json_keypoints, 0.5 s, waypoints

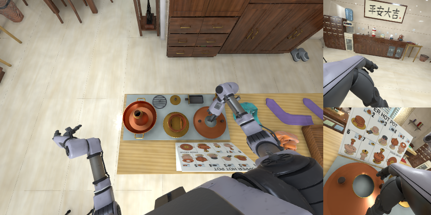R 275 -450 120, 3 -5 -100, -64 76 -6, 96, tips 15 -12 123, 26 105 124, 5 106 125, -11 40 66, -27 38 60. L 507 427 255, 69 -2 -72, -6 -100 -3, 96, tips 15 12 123, 26 -105 124, 5 -106 125, -16 -106 122, -40 -102 103. Base. Camera 208 -21 954, 29 -12 -95, -40 -92 0
{"right": {"points": [270.8, -444.1, 239.7, 311.8, -494.6, 123.3, 237.4, -405.9, 116.4], "thumb": [15.0, -12.3, 123.0], "index": [25.9, 105.4, 124.4], "middle": [5.0, 106.3, 125.3], "ring": [-11.3, 39.9, 66.1], "little": [-27.0, 37.6, 60.0]}, "left": {"points": [423.7, 430.2, 341.7, 502.9, 369.4, 253.4, 510.3, 485.1, 256.5], "thumb": [15.0, 12.0, 123.1], "index": [25.9, -105.4, 124.4], "middle": [5.0, -106.2, 125.3], "ring": [-16.1, -106.4, 121.7], "little": [-39.7, -102.0, 103.2]}, "base": [0.0, 0.0, 0.000]}

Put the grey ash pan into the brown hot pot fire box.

{"right": {"points": [270.7, -444.2, 239.8, 311.8, -494.5, 123.5, 237.5, -405.8, 116.6], "thumb": [15.0, -12.0, 123.1], "ring": [-11.2, 40.1, 66.5], "little": [-27.1, 37.8, 60.7]}, "left": {"points": [424.1, 429.6, 341.6, 503.6, 369.2, 253.4, 510.6, 484.9, 256.7]}, "base": [-33.6, -88.7, 0.306]}
